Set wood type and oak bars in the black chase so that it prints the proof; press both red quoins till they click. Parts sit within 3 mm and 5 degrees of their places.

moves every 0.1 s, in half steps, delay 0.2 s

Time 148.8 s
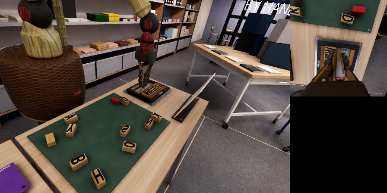C532 R502586413500600501407500538015e432439428

R454492384498464501500
R454494384498464501500
R454494384498464501500
R454496384498466501500
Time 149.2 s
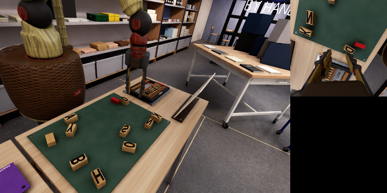C532 R493584390500600501401500513050e427438417

R457498384497466499500
R457498384497464499500
R455498386498464501500
R454500384498466501500
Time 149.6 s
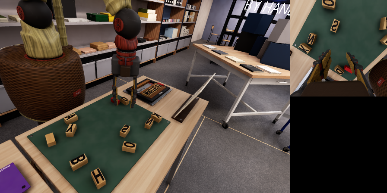C532 R484584366500600501401500488051e423439406

R455502386497466502500
R457502384496464501500
R458500386497464499500
R457504387498464501500
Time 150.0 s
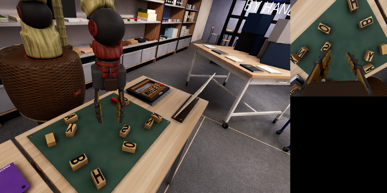C532 R475584341500600501407500463051e420442394

R457506392498466501500
R465508411498472501500
R473508434497480499500
R485504467496490501500
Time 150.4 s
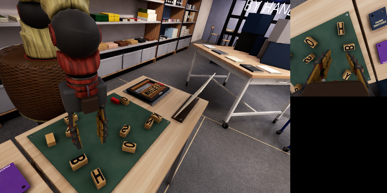C532 R466586318500600502420501441051e418448381

R496500491
hold
hold
R498496504500500500500
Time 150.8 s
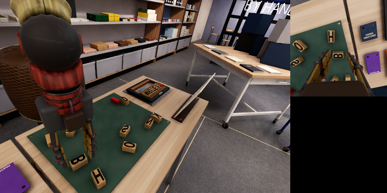C532 R462587308499600500425500433051e417452376

hold
R498504501
R499520503
R498530504
